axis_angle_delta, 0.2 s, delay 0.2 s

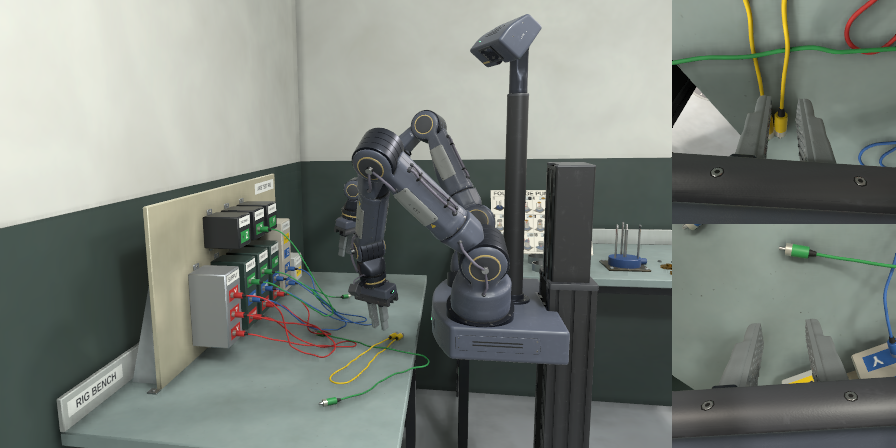R 485 -360 163, 19 -9 -98, 42 91 0, 34. L 315 65 61, -10 -19 -98, 87 -50 1, 20. Base. Camera 137 1500 574, 20 -97 -16, -98 -20 -2

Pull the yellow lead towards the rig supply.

right position: 0.0 0.0 0.0
left position: -0.5 -0.8 -3.9; rotation: -0.01 -1.00 0.07 0.1
base: 0.0 0.0 0.0
